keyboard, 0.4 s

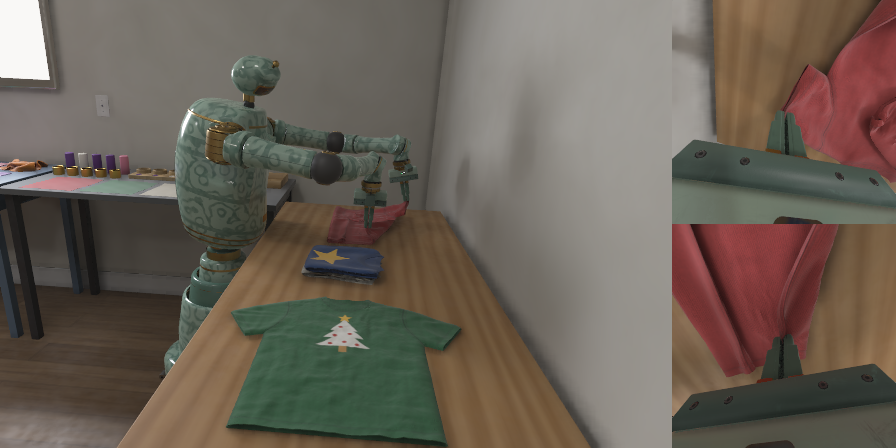R 133 445 1421, -1 100 1, 100 1 -8, 3. L 302 405 1674, 21 98 -3, -97 21 6, 2. Base. Camera 501, 1 30 95, 100 -5 0

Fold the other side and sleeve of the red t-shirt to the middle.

R> d39 r10 s20 x3 L> x2
